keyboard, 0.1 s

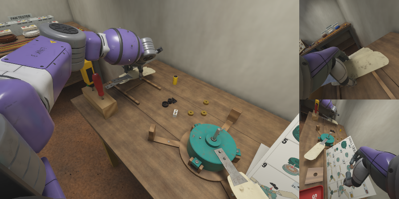R 496 175 -62, 0 100 0, -12 0 99, 16, tips 17 25 106, 17 69 108, 6 44 74, -10 40 66. L -73 418 651, 2 99 13, 69 8 -72, 60, tips 15 -10 124, 21 -88 125, 4 -82 125, -13 -84 122. Base. Head 46 43. Camera 497, 0 68 74, 100 0 0

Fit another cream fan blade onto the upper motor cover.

L> d2 r3 s8 e5 x15
